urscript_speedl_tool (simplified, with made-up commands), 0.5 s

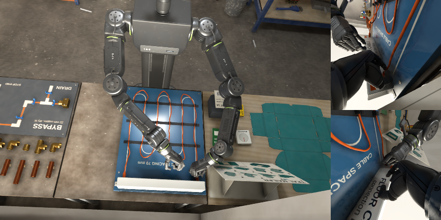R 130 1052 224, -3 71 -71, 100 0 -4, 14, tips 14 21 91, 14 58 92, 6 37 62, -8 33 55, -18 33 50. L 244 1100 207, -3 78 -62, 100 0 -4, 0, tips 17 -31 89, 16 -45 91, 6 -38 53, -8 -36 47, -19 -35 43. Base. Camera 1137, 8 89 46, 100 -9 0

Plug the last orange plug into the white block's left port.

right: speedl(in_tool([0.000, 0.000, 0.000, 0.00, 0.00, 0.00]), a=5)
right: rq_move(211)
right: set_thumb([0.000, 0.000, 0.000])
right: set_index([0.000, 0.000, 0.000])
right: set_middle([0.000, 0.000, 0.000])
right: set_ring([0.000, 0.000, 0.000])
right: set_little([0.000, 0.000, 0.000])
left: speedl(in_tool([0.008, 0.000, -0.006, 0.00, 0.00, 0.00]), a=5)
left: rq_move(253)
left: set_thumb([0.000, 0.000, 0.000])
left: set_index([0.000, 0.000, 0.000])
left: set_middle([0.000, 0.000, 0.000])
left: set_ring([0.000, 0.000, 0.000])
left: set_little([0.000, 0.000, 0.000])
set_base([0.000, 0.000, 0.000])
